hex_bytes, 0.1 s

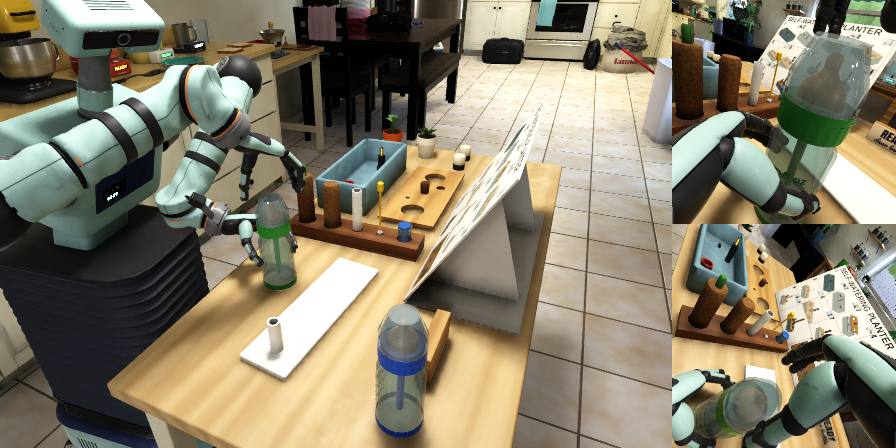R -122 338 698, 0 100 0, 92 1 38, 77, tips 13 -6 104, 18 84 105, 3 84 106. L -128 469 699, 56 51 -66, -76 0 -65, 60, tips 14 -3 104, 18 -76 105, 4 -76 105. Base. Camera 1331, -2 51 86, 100 4 0

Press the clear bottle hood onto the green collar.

80080074C8008008000A18008008008027F38018008008008007FD7868008008000007F78407FF8007C57FA8007C6800800800800
